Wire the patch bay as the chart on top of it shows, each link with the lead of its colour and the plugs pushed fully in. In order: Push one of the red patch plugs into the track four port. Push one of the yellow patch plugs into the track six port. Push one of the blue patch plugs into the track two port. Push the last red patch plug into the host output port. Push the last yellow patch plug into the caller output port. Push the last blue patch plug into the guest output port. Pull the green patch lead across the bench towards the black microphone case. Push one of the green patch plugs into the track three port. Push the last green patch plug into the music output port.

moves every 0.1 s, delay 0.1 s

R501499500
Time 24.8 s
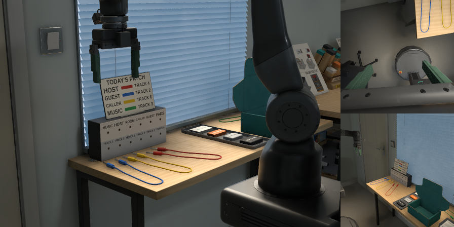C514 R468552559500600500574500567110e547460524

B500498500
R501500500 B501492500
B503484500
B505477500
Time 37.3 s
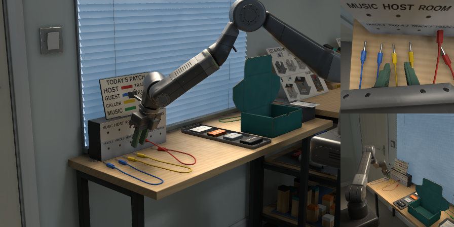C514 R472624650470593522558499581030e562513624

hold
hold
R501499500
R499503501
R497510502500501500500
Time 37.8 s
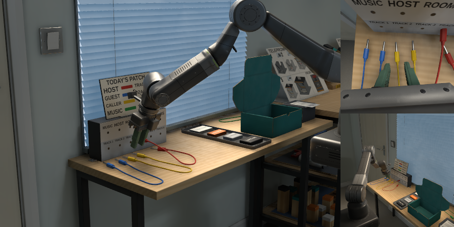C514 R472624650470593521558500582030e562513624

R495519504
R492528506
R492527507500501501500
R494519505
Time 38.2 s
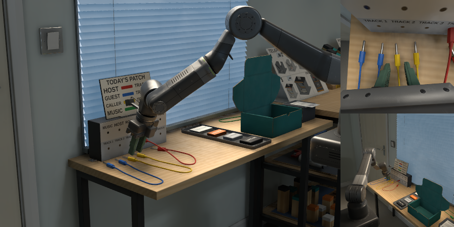C514 R469632651470593522559500581030e558520625

R497508502
R500503500
R501499500
hold
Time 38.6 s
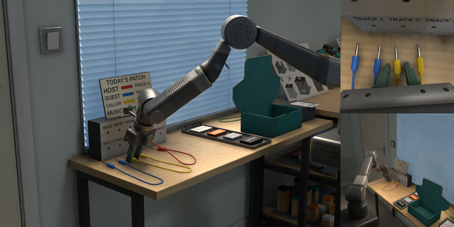C514 R468638653470593522559500580031e556526626

R501499500500500500470
hold
hold
hold
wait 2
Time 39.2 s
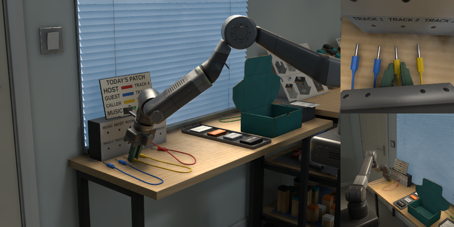C514 R468638653470593522559500580014e556526626

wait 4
R503491499
R505481500
R513468505500501500500
R522462514500503500500
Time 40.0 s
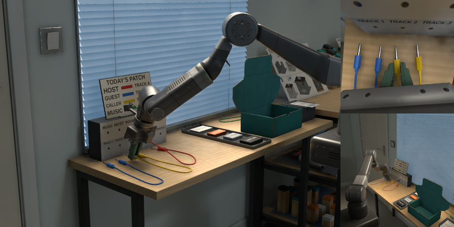C514 R468634653469593522559500581014e557522626

R532471527500504500500
R539486539500504499500
R542495544500503499500
R543498545500503500500
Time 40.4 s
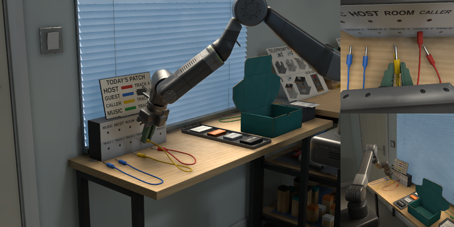C514 R481623664471593523563500577014e565508632

R543500545501503500500
R541502544501504500500
R531508540500503500500
R519515534500503500500
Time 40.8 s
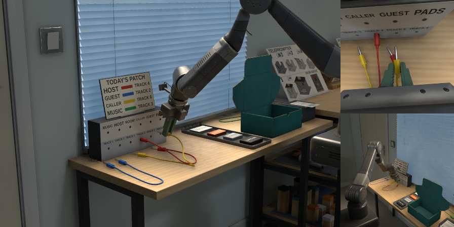C514 R500623683472593525567500574014e571500643

R505514523
R495508514
R495502507
hold
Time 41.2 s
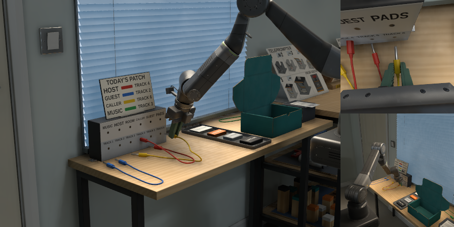C514 R502629695473593526569500573014e570504651

hold
hold
R496500503499500499500
R492500506
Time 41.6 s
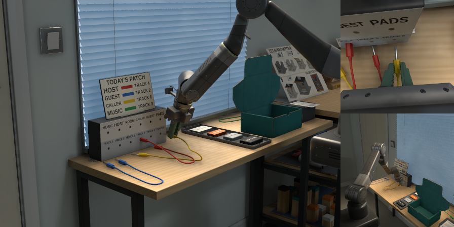C514 R502629695473593526569500573014e570504651

R492500507
R493499507
R491499509
R490499510
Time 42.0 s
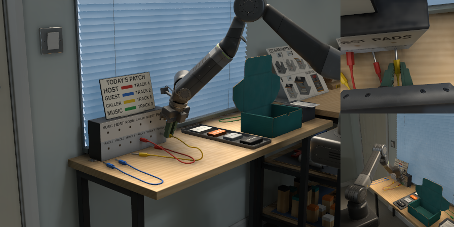C514 R498629699474593525569500572014e568508653

R490497510501500501500
R489496511502500503500
R488496511
R486496513502500503500
